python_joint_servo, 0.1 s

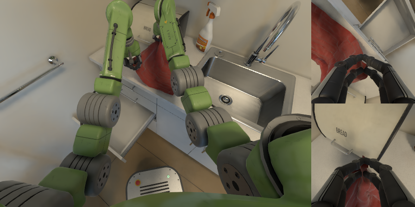R joints -4 54 28 36 144 95 -103, 834 -173 1047, 63 -8 -77, -19 -98 -5, 0, tips 19 -2 147, 18 6 148, -18 6 147, -18 -10 146. L joints -19 32 68 24 56 -143 -13, 630 5 1032, 21 -7 -98, -1 100 -8, 0, tips 18 3 147, 18 -5 148, -18 -6 147, -18 8 147. Torso joints 634. Camera 105 -13 1467, 53 -9 -84, -17 -98 0
right.servo_j([-0.076, 0.945, 0.482, 0.632, 2.511, 1.655, -1.801])
right.gripper.move(0.000)
right.move_thumb(0.019, -0.002, 0.147)
right.move_index(0.018, 0.006, 0.148)
right.move_middle(-0.018, 0.006, 0.147)
right.move_ring(-0.018, -0.010, 0.146)
left.servo_j([-0.339, 0.556, 1.187, 0.411, 0.979, -2.497, -0.230])
left.gripper.move(0.000)
left.move_thumb(0.018, 0.003, 0.147)
left.move_index(0.018, -0.005, 0.148)
left.move_middle(-0.018, -0.006, 0.147)
left.move_ring(-0.018, 0.008, 0.147)
torso.move(0.634)

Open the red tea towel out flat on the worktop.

right.servo_j([-0.111, 0.946, 0.386, 0.652, 2.568, 1.449, -1.682])
right.move_thumb(0.019, 0.031, 0.122)
right.move_index(0.018, -0.043, 0.106)
right.move_middle(-0.018, -0.038, 0.110)
right.move_ring(-0.018, 0.035, 0.111)
left.servo_j([-0.291, 0.616, 1.045, 0.440, 0.919, -2.432, -0.343])
left.move_thumb(0.018, -0.030, 0.122)
left.move_index(0.018, 0.043, 0.106)
left.move_middle(-0.018, 0.040, 0.109)
left.move_ring(-0.018, -0.038, 0.109)
